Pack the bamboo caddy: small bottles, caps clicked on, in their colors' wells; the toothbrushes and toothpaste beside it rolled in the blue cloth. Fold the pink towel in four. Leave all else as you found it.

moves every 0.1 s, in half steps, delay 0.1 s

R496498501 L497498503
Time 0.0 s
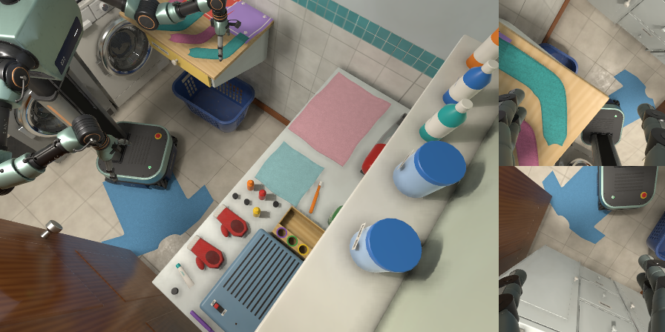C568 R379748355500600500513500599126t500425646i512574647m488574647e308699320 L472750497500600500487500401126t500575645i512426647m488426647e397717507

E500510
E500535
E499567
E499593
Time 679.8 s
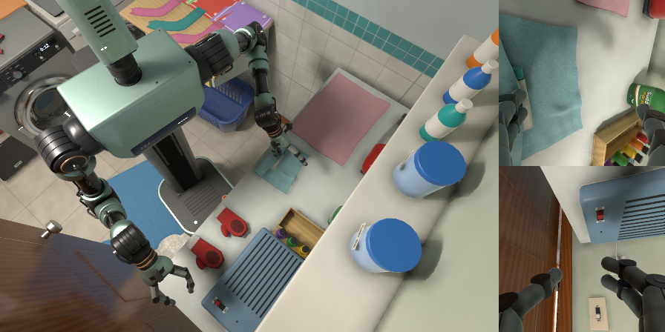C568 R448735240549564441577500564045t500468645i512531646m488530646e371744316 L544771365546580462562440449126t500573645i512428646m488428646e503710464

L512502489502500504500
L511500491502500504500
L506500492
L505500494502500501500
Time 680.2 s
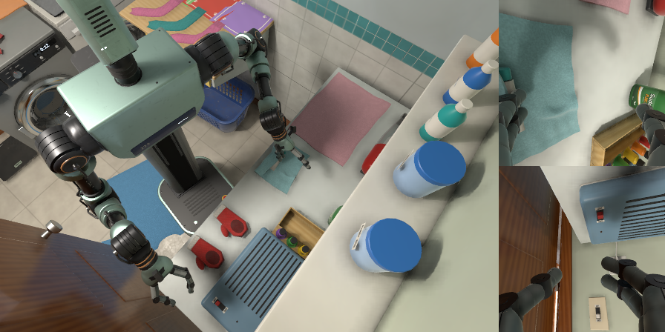C568 R448735240549564441577500564045t500468645i512531646m488530646e371744316 L547772363544582464564443448126t500573645i512428646m488428646e503715461

L501500498502500501500
hold
hold
L495498506502498504500t500498501i500501501m500502501
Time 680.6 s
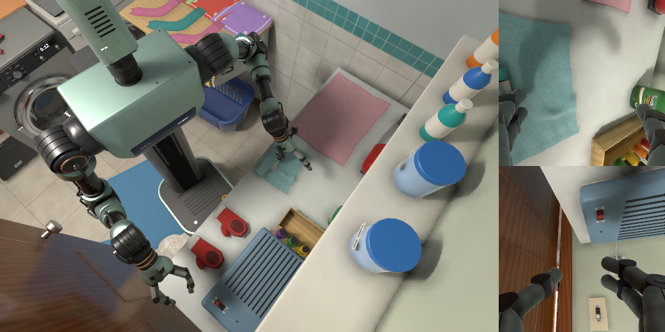C568 R449735240549564441577500564045t500468645i512531646m488530646e371744316 L548773362543583464564444447126t500573645i512428646m488428646e502716459

L490496512505494507500t500495500i500504500m500505500
L484498516508492512500t500496501i500503501m500503501
L483498517508490515500t500498500i500503500m500503500
L482498519510490516500t500497500i500504500m500504500
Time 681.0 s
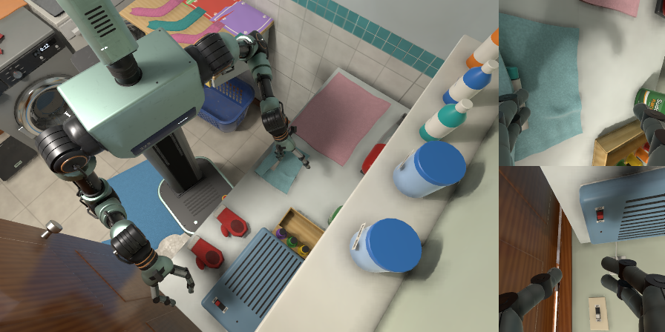C568 R449735240549564441577500564045t500468645i512531646m488530646e371744316 L546773364540586469569449448121t500569646i512431647m488431647e504715459

L482500519512490517500
L482502519512488517500t500497500i500504500m500504500
L485502518512488517500t500493500i500504500m500504500
L486502517512488517500t500497500i500504500m500504500
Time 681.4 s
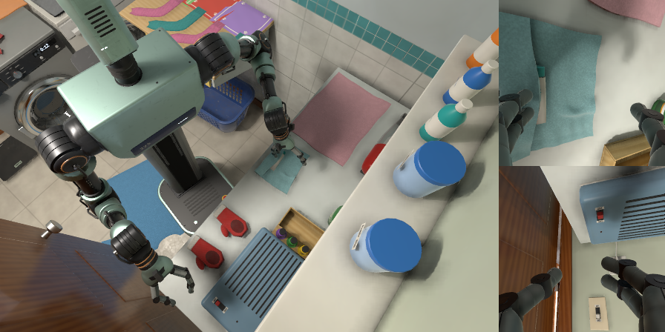C568 R449735240549564441577500564045t500468645i512531646m488530646e371744316 L542773368531593479578462451114t500566646i512435647m488436647e507714458

L488502514512488517500t500494500i500504500m500504500
L490502512512490517500t500494500i500504500m500504500
L490502509512490517500i500508500m500504500
L491504511510488519500t500493500i500504500m500504500
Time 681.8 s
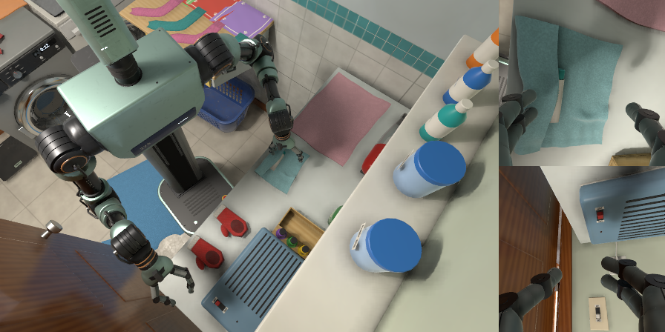C568 R449735240549564441577500564045t500468645i512531646m488530646e371744316 L540774371520597489586477455103t500560646i512440647m488440647e509717455

L492504509509484518500t500493500i500507500m500508500
L495504506507482519500t500493500m500504500
L495504506505480522500t500494500i500508500m500508500
L496504507506480524500t500495500i500504500m500505500
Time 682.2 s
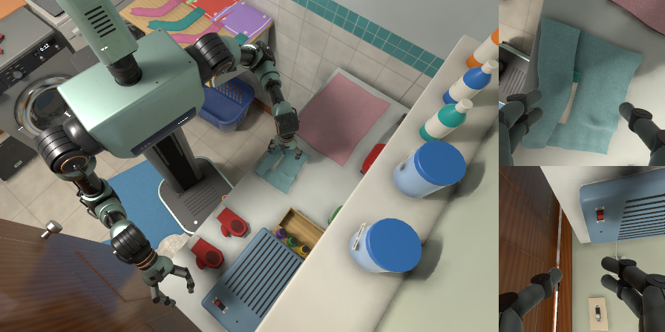C568 R449735240549564441577500564045t500468645i512531646m488530646e371744316 L538775373506600497593493464088t500552646i512447647m488447647e510720451

L498504506506478524500t500494500i500504500m500508500
L497508503505478522500i500504500m500505500
L496512505506480521500t500494500i500504500m500505500
L497514503506482521500i500504500m500505500
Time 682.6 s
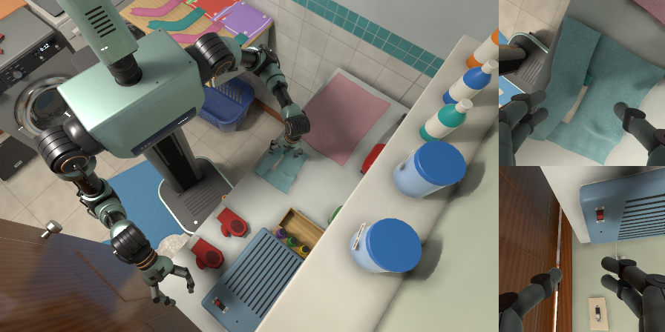C568 R449735240549564441577500564045t500468645i512531646m488530646e371744316 L538777374489599501597511479076t500546646i512452647m488453647e513720447

L499514502504484517500t500501500i500505500m500505500
L499524502504490508500t500500499
L497530500502494501500t500499500i500501500m500501500
L497520500t500494499i500502500m500503500
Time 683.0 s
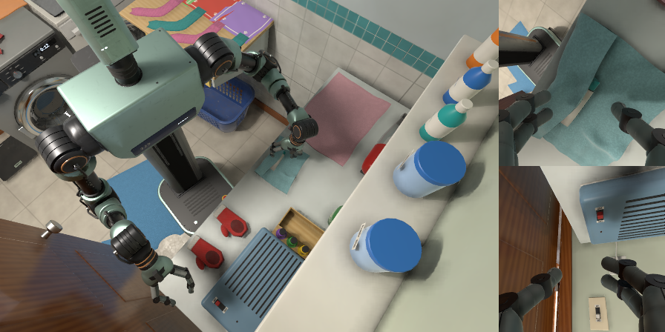C568 R449735240549564441577500564045t500468645i512531646m488530646e371744316 L537781375477597503597523491069t500544646i512457647m488458647e512724443

Lt500499500m500501500
L499500502500500500500t500496500i500505500m500505500
Lt500502500i500501500m500499500
Lt500501500m500499500
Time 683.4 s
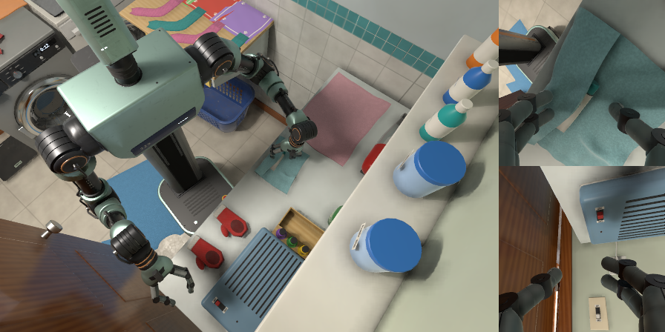C568 R448735240549564441577500564045t500468645i512531646m488530646e371744316 L537784375477597502597523492064t500540645i512459647m488460647e511726442

Li500499500m500498500
L497500500
L497504500
L499506502
L499504502
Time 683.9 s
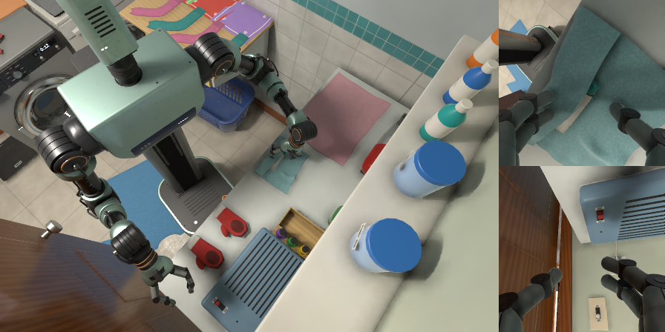C568 R448735240549564441577500564045t500468645i512531646m488530646e371744316 L537785375477597502597523492064t500541645i512460647m488460647e510726442

L499504502
L499506502
L497506500
L499498502t500501500
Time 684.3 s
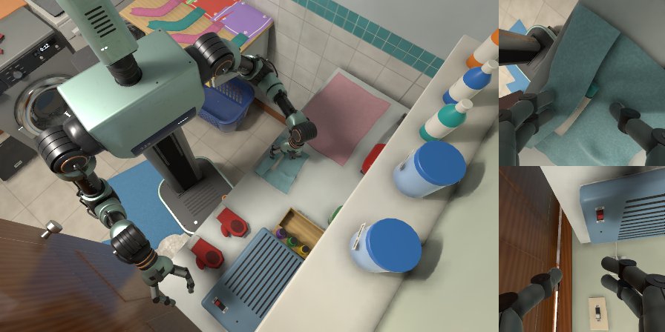C568 R448735240549564441577500564045t500468645i512531646m488530646e371744316 L537786375477597502597523492064t500541645i512459647m488459647e510727441

hold
hold
hold
hold
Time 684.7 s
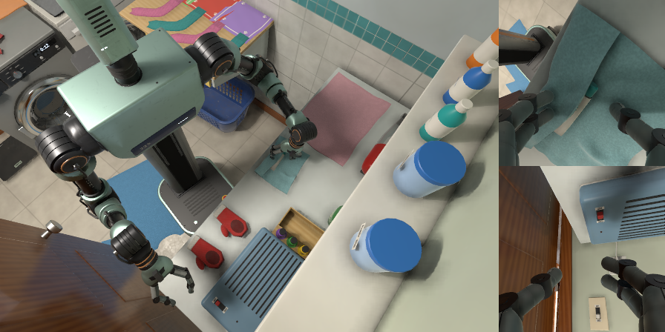C568 R449735240549564441577500564045t500468645i512531646m488530646e371744316 L537786375477597502597523492064t500541645i512459647m488459647e510727441

hold
hold
L497500500500496500500
L498500499500488500500t500501501
L501500498500482500500i500501499
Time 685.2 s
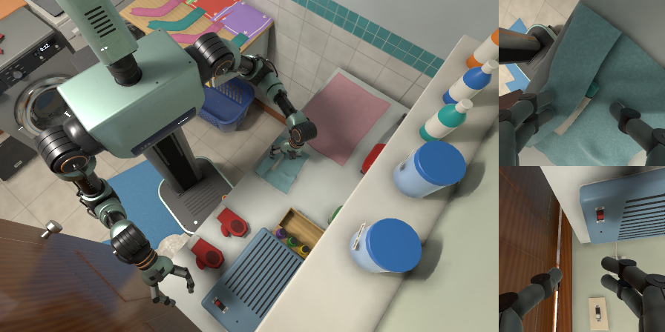C568 R448735240549564441577500564045t500468645i512531646m488530646e371744316 L537786374477597502597523495065t500541645i512459647m488459647e510727442

L503502500500478500500t500501500
L503502500500476500500t500502500
L502502501500474500500
L500502500500472500500
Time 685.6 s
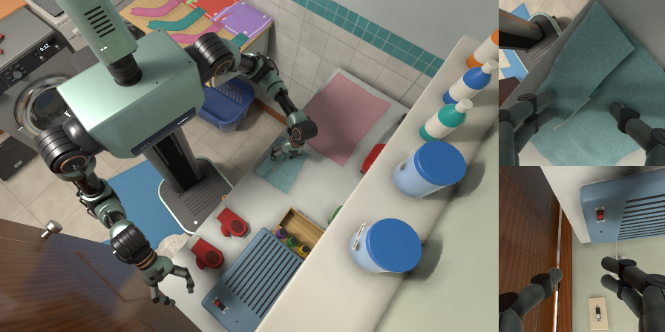C568 R448735240549564441577500564045t500468645i512531646m488530646e371744316 L538786374477597498597523510064t500541646i512460646m488459647e511725443

L502502501500472500500
L502502501500474500500i500499501
L500502500499472502500t500503500
L500502500499472502500
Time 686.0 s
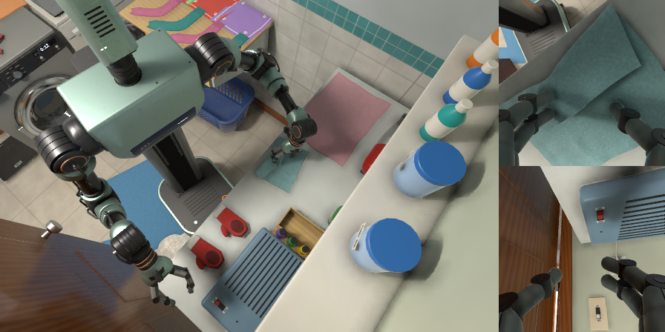C568 R448735240549564441577500564045t500468645i512531646m488530646e371744316 L538786373478597494593522529064t500541646i512460646m488459647e512723446

L499502502500472500500
L497502500500472500500
L497502500500472500500
L497500500499472502500
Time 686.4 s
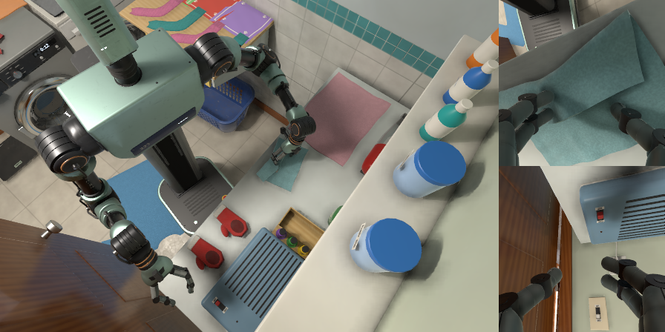C568 R448735240549564441577500564045t500468645i512531646m488530646e371744316 L538786373480598489585522547065t500542645i512460647m488459647e512720448

L496502502499474502500
L497502500500474500500m500501499
L494502501500472500500
L494500501499472502500
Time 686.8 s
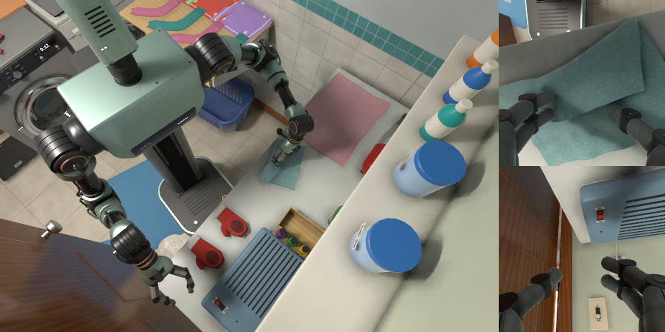C568 R448735240549564441577500564045t500468645i512531646m488530646e371744316 L538786373483598486575522563066t500542645i512460647m488459646e513717451

L494500501499472502500m500501500
L494502501499472502500t500500501m500500501
L493502499499472502500
L492500501499472502500
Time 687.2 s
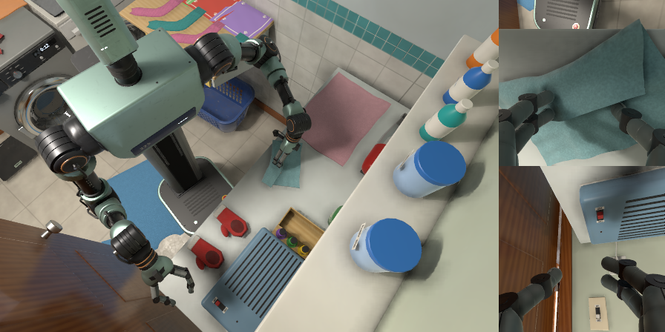C568 R449735240549564441577500564045t500468645i512531646m488530646e371744316 L538786373486597482560522577066t500543646i512460647m488460646e513715454

L492500501500472500500i500499500
L491502498500472500500
L491502498499472502500
L492500501499472502500
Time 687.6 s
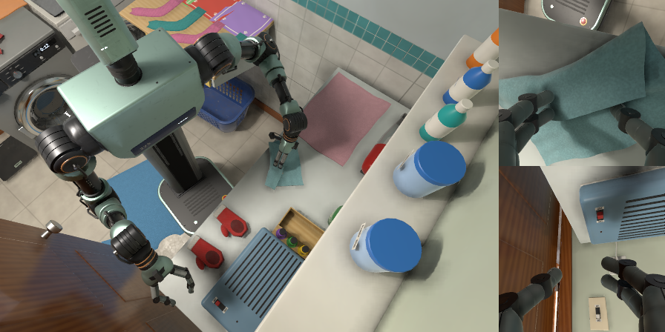C568 R449735240549564441577500564045t500468645i512531646m488530646e371744316 L537786372490598480544522587065t500542646i512460647m488459647e513713455

L492500501499474502500t500500499
L490502499499474502500
L491500498498472499500
L491500498498472499500
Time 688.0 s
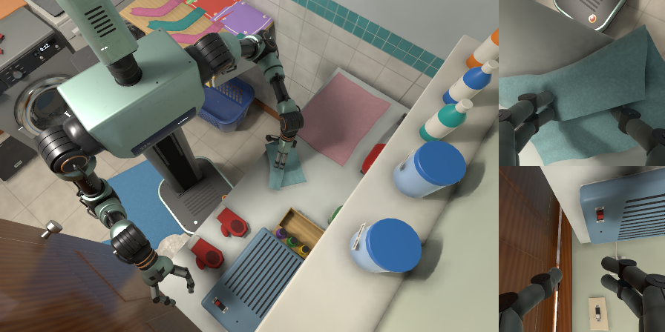C568 R449735240549564441577500564045t500468645i512531646m488530646e371744316 L536786372494598479526522594065t500541645i512459647m488459647e512712457

L490500499499474502500
L490500499499476502500
L491500498500478500500
L493500499500482500500t500501501
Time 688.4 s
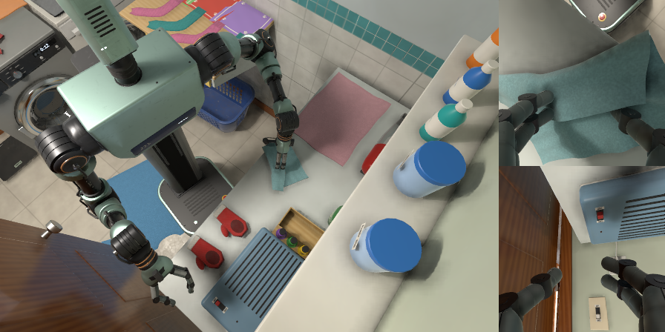C568 R448735240549564441577500564045t500468645i512531646m488530646e371744316 L534786372498597478508523597065t500541645i512460647m488459647e510712458

L496500499498486499500
L496500499498492499500
hold
hold
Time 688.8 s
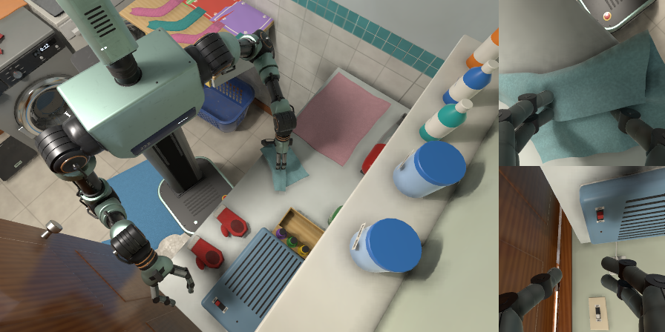C568 R448735240549564441577500564045t500468645i512531646m488530646e371744316 L534786372500597478500522597065t500541646i512460647m488459647e508713458

hold
L497502500499504502500
L494500501499510502500
L492500501500516500500
L492502501500520500500
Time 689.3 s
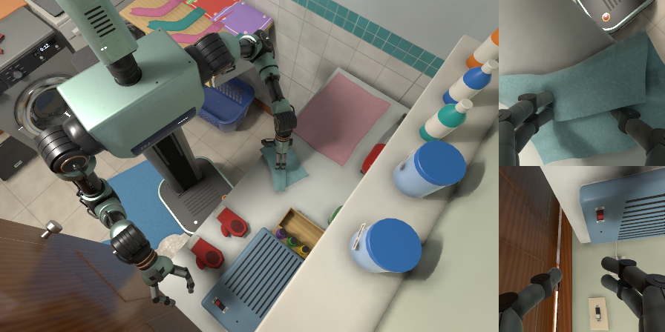C568 R448735240549564441577500564045t500468645i512531646m488530646e371744316 L533786372499597478503522597065t500541646i512459647m488459647e509713458

L490500502499524502500
L490500502497526500500
L490502502498526499500i500501500
L490500502500524500500
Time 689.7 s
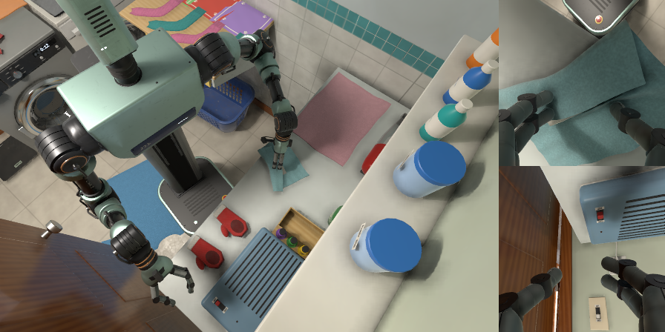C568 R448735240549564441577500564045t500468645i512531646m488530646e371744316 L532786372495597478519523596065t500542646i512459647m488459647e509713458

L490500502500526500500
L491502505500526500500
L492500504499524502500
L492500504499522502500
